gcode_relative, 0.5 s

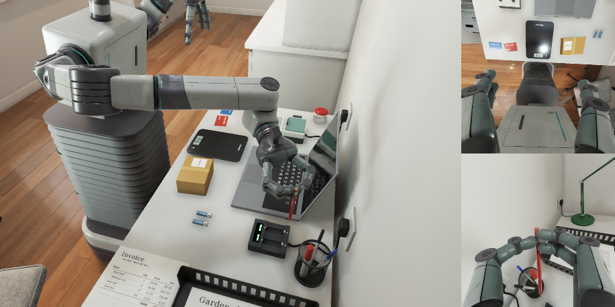R 803 -467 1070, 52 -82 -24, -86 -50 -14, 1, tips 0 -11 130, 12 8 131, -12 8 130. L 415 12 1216, 0 0 -100, 0 -100 0, 126, tips 0 75 145, 12 -74 147, -12 -74 147. Camera 796 -931 1545, -21 74 -64, 96 27 0

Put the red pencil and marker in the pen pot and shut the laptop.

T1 G91 G1 X63.2 Y-17.4 Z-1.3 A-8.0 B-1.0 C3.9 S0.4
T2 G91 G1 X-0.1 Y0.4 Z0.0
